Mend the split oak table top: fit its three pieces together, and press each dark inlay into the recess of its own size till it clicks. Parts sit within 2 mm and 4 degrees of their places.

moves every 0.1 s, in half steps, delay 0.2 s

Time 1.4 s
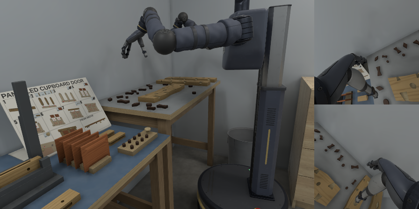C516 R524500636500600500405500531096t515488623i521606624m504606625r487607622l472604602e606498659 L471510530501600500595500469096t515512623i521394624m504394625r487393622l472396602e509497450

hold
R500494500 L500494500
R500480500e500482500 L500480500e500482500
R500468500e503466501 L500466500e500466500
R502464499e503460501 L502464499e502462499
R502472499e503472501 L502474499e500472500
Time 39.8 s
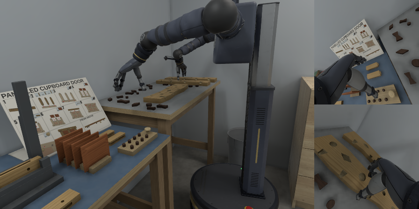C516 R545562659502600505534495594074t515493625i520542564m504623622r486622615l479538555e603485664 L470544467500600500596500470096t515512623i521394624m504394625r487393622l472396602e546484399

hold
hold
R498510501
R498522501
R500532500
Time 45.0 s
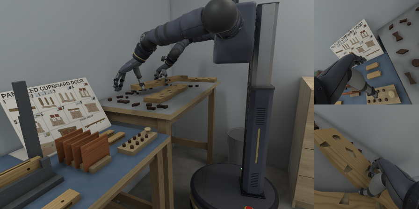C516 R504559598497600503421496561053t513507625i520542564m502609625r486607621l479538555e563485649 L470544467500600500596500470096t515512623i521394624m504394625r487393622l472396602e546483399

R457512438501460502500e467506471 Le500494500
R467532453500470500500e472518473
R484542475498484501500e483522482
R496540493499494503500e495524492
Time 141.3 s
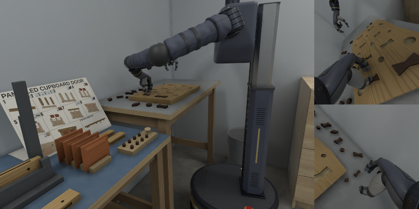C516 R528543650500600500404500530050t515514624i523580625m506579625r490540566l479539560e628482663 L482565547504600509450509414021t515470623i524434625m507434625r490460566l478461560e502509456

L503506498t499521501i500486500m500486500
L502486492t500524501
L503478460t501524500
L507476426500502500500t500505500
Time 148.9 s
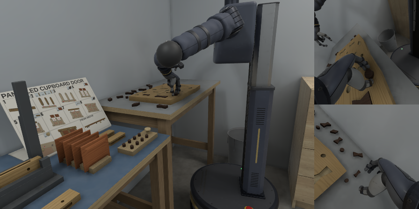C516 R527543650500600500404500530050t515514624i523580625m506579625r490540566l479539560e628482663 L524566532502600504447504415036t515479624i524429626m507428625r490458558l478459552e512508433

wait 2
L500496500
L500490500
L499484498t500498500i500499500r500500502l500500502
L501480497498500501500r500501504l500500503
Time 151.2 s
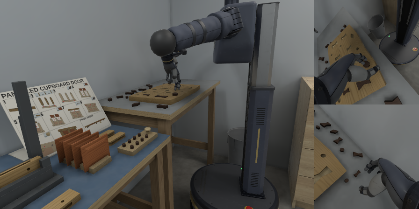C516 R527543650500600500404500530050t515514624i523580625m506579625r490540566l479539560e628482663 L520554521484596475449471419045t564445611i526385618m506387627r488451602l481458580e507498436

Lt492484486m499490491r500473484l495466489
Lt497496497i499507505m500499499r500498498l500489492
Lt501502502i497529514m500517510r501509506l501499499
Lt503504504i497549510m500545514r502532512l504514505
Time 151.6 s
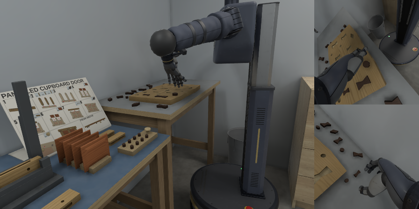C516 R527543650500600500404500530050t515514624i523580625m506579625r490540566l479539560e628482663 L520554521484596475449471419028t560398574i527359599m504351606r483360603l458387594e507498436

Lt502504503i498545500m500556504r503551506l508534506
Lt498502503i499530492m500542494r503547496l508537500
Lt501503502r502525493l505527494
Lt503503501m500507496
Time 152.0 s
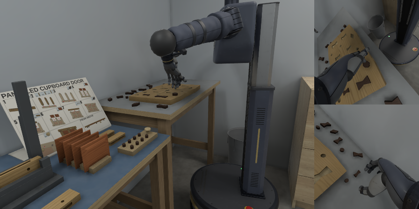C516 R527543650500600500404500530050t515514624i523580625m506579625r490540566l479539560e628482663 L520555521484596475449471419000t562401578i524412609m504404617r486405614l465411599e507498436

Lt504502501r500503498l500505497
L500504500l500503498
L502522499
L502540499
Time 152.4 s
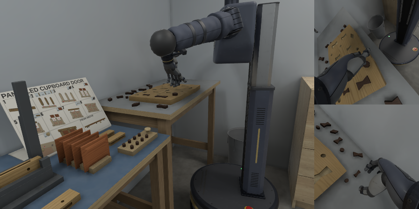C516 R527543650500600500404500530050t515514624i523580625m506579625r490540566l479539560e628482663 L520555521484596475449471419000t564404580i523420605m504416611r487421607l468430592e507498436

L499540498
L498534501
L500534500
L499536498500500500500e503508501
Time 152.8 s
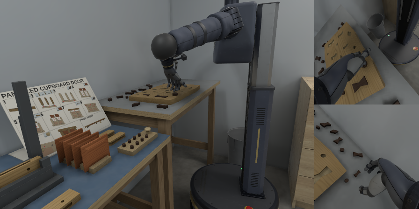C516 R527543650500600500404500530050t515514624i523580625m506579625r490540566l479539560e628482663 L520562521484596475449471419000t565404580i523420605m504416611r487421606l468432591e507502436

L499538496
L497544492m500497504
L494540487
L494534487m501492507
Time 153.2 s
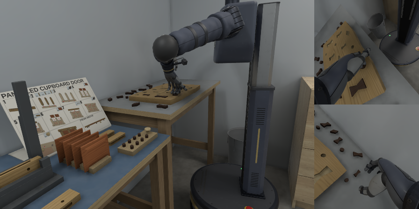C516 R528543651500600500405500530050t515514624i523580625m506579625r490540566l479539560e628481663 L520567522484596478449473418000t565404580i523420605m504421606r487421606l468432591e508503436

Lm501492508
L495532489m500491508
hold
Lm500489508
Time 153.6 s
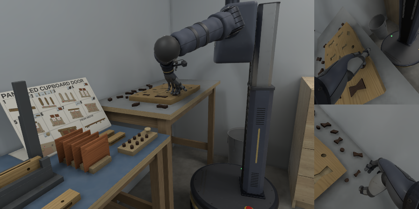C516 R528543650500600500404500530050t515514624i523580625m506579625r490540566l479539560e628481663 L520568522485597482449477417000t565404580i523420605m505421608r487421606l468432591e509504434

Lm500488508
L495522489489500498500m500487509
L494506487498500494500m500486509
L495486489507500488500m500487507
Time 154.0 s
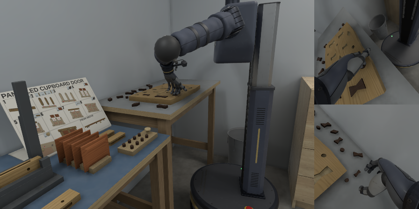C516 R528543650500600500404500530050t515514624i523580625m506579625r490540566l479539560e628481663 L520567522485597483449477417000t565404580i523420605m505421609r487421606l468432591e510504434

L496466491516500485500m500489505
L498458494519500485500m500496500
L501462497517500489500m500506496
L500478500510500493500m500508495
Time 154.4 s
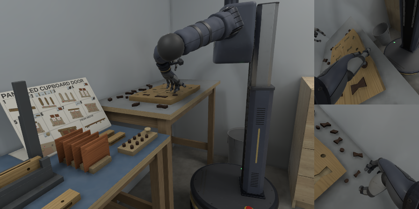C516 R527543650500600500404500530050t515514624i523580625m506579625r490540566l479539560e628482663 L519562520496600494447492415000t565404580i523420605m505407617r487421606l468432591e513502428

Lm500506496
Lm500503498
hold
hold
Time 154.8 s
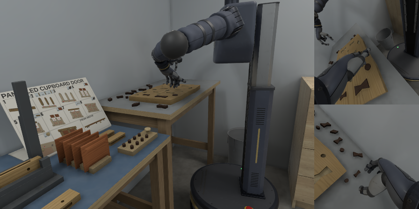C516 R527543650500600500404500530050t515514624i523580625m506579625r490540566l479539560e628482663 L520558520500600500447500415000t565404580i523420605m505415612r487421606l468432591e516501424

Lt504505503i500498504
R500500500 Lt512528518i500492513m500496504r500507497l500501499
Lt502559536i500483519m500492508r501520490l502509496
Lt470583540i500479513m501485511r502532476l507524484
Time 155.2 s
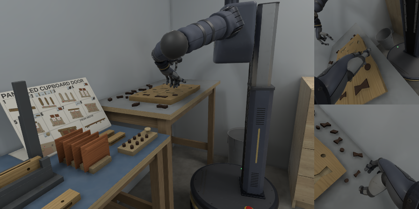C516 R527543650500600500404500530050t515514624i523580625m506579625r490540566l479539560e628481663 L520558520500600500447500415000t567407582i523418608m505416611r487422606l468432591e516501424

Lt446575527i500488506m501486509r503529467l509527477
Lt450551508m501489505r502517473l510516478
Lt472526497i500498499m501493502l506505485
Lt488511497r501501495l502501492
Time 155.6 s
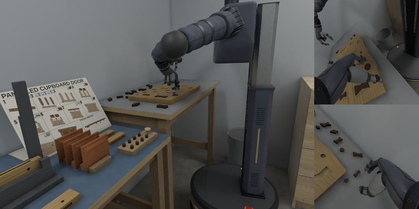C516 R527543650500600500404500530050t515514624i523580625m506579625r490540566l479539560e628481663 L520558520500600500447500415083t535495627i524396625m506398624r489457576l476458572e516501424

Lr500500498l501500496
Lt498496501i500499500m500502500
L498500494t499488501i500508500m500511500l500500499
L494500487t500488501i500510500m500512500
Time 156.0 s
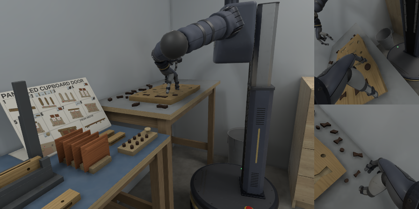C516 R527543650500600500404500530050t515514624i523580625m506579625r490540566l479539560e628481663 L520558520500600500447500415096t515512623i523398625m507394625r490460567l479461560e516501424

L491502482502502499500t500488500i500510499m500512500
L486502478t500489500i501509499m500512500
L484502475502502499500t500488500i501511500m500512500
L485502474t500488500i500513500m500512500
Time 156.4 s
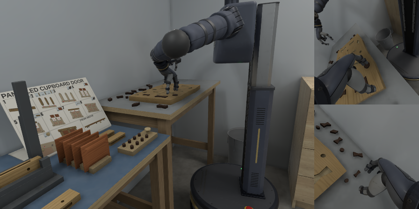C516 R527543650500600500404500530050t515514624i523580625m506579625r490540566l479539560e628481663 L518559517500600501446501416073t515496625i523410625m507408625r490460566l478461560e517500422

L485502474502500499500t500489500i500513500m500512500
L485502474502502499500t500491500i500507500m500511500
L485504474502502499500t500498500i500505500m500505500
L486504475t500497500m500503500
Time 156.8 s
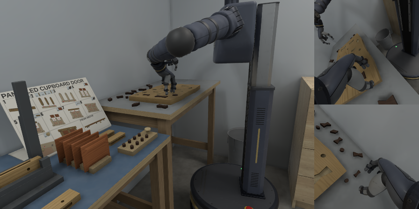C516 R527543650500600500404500530050t515514624i523580625m506579625r490540566l479539560e628481663 L514559512501600502446502416043t515482625i524425625m507424625r490460566l478461560e520499418

L484504475502500499500t500493498i499504499m500504499r500500499
L484504475502502499500t500499500i500501500m500501500
L485502474t501492498i500504499m500504499l501500499
L485502474502502499500t500502501i500499501m500499501l501500500
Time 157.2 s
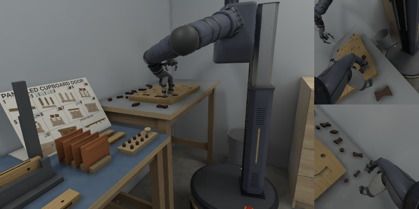C516 R527543650500600500404500530050t515514624i523580625m506579625r490540566l479539560e628481663 L511560506502600503445504417031t515476624i523430625m507430625r490460566l478461560e523498415

L486502475
L485502474
L485504474501502497500t500501500
L485506477
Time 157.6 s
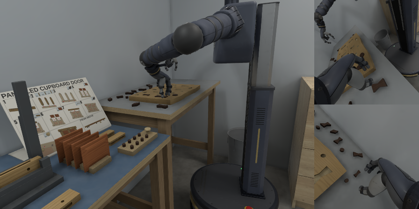C516 R527543650500600500404500530050t515514624i523580625m506579625r490540566l479539560e628481663 L508560500502600504444505417033t515477625i523429626m507429626r490460566l479461560e526497413

L486512478
L490516481
L495516489502502499500
L498514497
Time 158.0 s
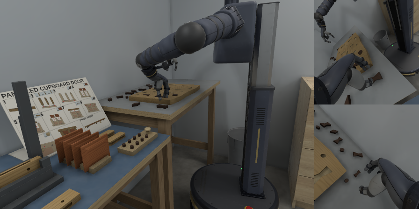C516 R527543650500600500404500530050t515514624i523580625m506579625r490540566l479539560e628481663 L505562495504600505443506418033t515477624i523429626m507429626r490460566l479461560e527496411

L500510500
hold
hold
L497516499t500498500i500503500m500503500e495498503
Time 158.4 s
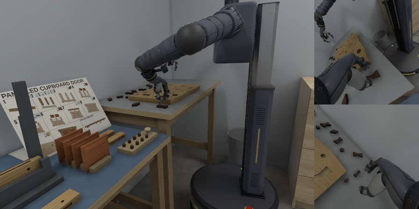C516 R527543650500600500404500530050t515514624i523580625m506579625r490540566l479539560e628481663 L504565494504600506443507418033t515477624i523429626m507429626r490460566l479461560e527497411

L497532499t500490500i500512500m500511500
L497534499t500497499i500503499m500502499
L500528500t500492498i500504498m500504498r500500499l500500499
L500516500t500497500i500505500m500505500r500500501l500501500
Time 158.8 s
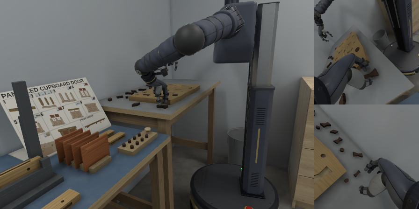C516 R527543650500600500404500530050t515514624i523580625m506579625r490540566l479539560e628481663 L504569494504600506443507418021t515472624i524436626m507435626r490460566l479461560e527498412

Lt500499501i500503501m500504501r500500501
L500500500t500499501i500504500m500504500
Lt500497501
Lt500498499i500502499l500499500
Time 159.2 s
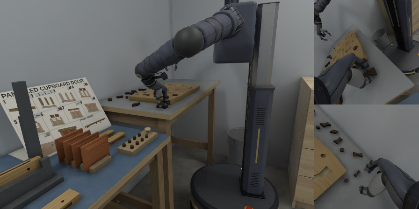C516 R527543650500600500404500530050t515514624i523580625m506579625r490540566l479539560e628481663 L504572494504600506443507418015t515469624i523439626m507439626r490460566l479462560e526499413

Lt501493498i500504499m499504499r500500498l500499498
Lt501489496i499506498m499506498r500500497l501500497
Lt501489496i499506498r500500497l501500497
L500496500t501488496i499507498r500500497l501499497
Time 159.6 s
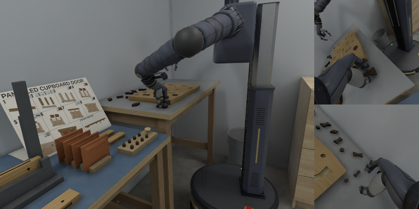C516 R527543650500600500404500530050t515514624i523580625m506579625r490540566l479539560e628481663 L504572494504600506443507418012t515468624i524441625m506441625r490460565l478461559e526499413

L500478500t501489497m500506498r500500497
L501458504r500500497l500500498
L508448531500498500500i499506498r500500497l500500498
L517450558
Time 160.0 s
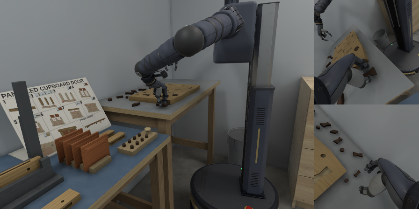C516 R527543650500600500404500530050t515514624i523580625m506579625r490540566l479539560e628481663 L504569494504600506443507418011t515467624i524442625m506442625r490460561l479460555e526499412

L520468582500498500500m500505498r500499497l500499498
L525486596500496500500e454516550
L527496600
L527500600501498502500r500499499l500499499
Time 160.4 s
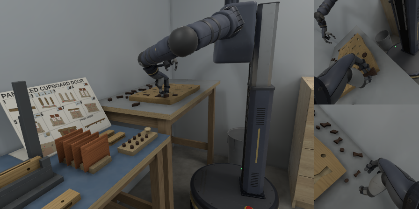C516 R527543650500600500404500530050t515514624i523580625m506579625r490540566l479539560e628481663 L507560509504600505444507417011t515467624i524442625m507442625r490459558l478460553e522499416

L527500600501496502500
L527500600
L525500601500498500500r499499499e458516585
L525502596500496500500e464512583
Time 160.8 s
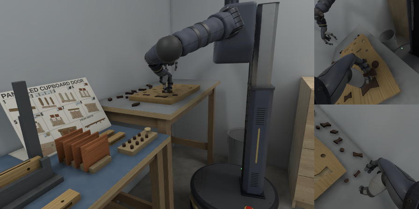C516 R527543650500600500404500530050t515514624i523580625m506579625r490540566l479539560e628482663 L513560531503600505446506416011t515467624i524442625m507442625r490458557l478458552e512504431

L520506571e478514562
L512510540e490512535
L504508517
hold
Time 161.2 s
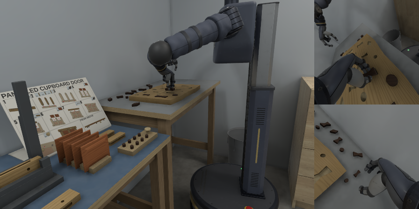C516 R527544651500600500404500530050t515514624i523580625m506579625r490540566l479539560e628482663 L518561549504600505447506415011t515467624i524442625m507442625r489458556l478458551e504507448

hold
hold
L501510502
L501518502500498500500
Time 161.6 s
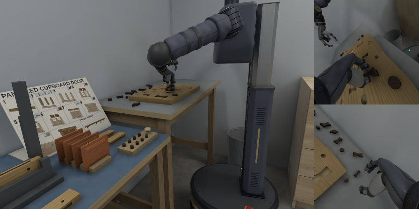C516 R527543650500600500404500530050t515514624i523580625m506579625r490540566l479539560e628482663 L518562550504600505447506415011t515467624i524442625m507442625r489458556l478458551e503508450

L500518500
L500512500
L500508500
L500504500
